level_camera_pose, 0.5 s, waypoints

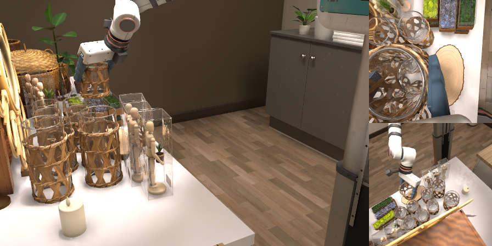R -242 254 1060, -44 79 42, 70 0 72, 84. Camera 1290, 0 37 93, 100 1 0
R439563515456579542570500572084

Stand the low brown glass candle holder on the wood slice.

R453587524457579542570500571075
